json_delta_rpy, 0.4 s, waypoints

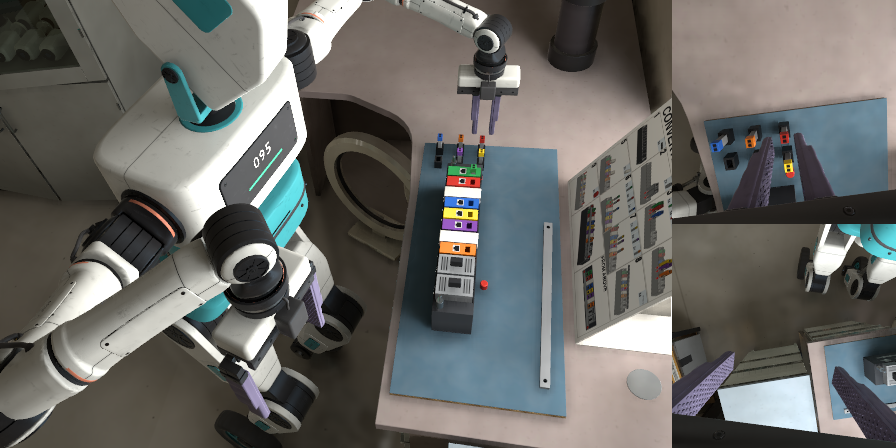R 360 -275 412, 0 0 -100, 0 100 0, 128. L 341 538 98, 0 0 -100, 95 33 0, 27. Base. Camera 658 -513 1138, -38 50 -78, 87 48 -11

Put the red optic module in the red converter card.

{"right": {"position": {"x": 0.2, "y": 0.0, "z": -0.2}}, "left": {"position": {"x": 0.7, "y": -1.3, "z": -32.2}, "rotation": {"roll": 0.0, "pitch": 0.0, "yaw": 0.5}}}
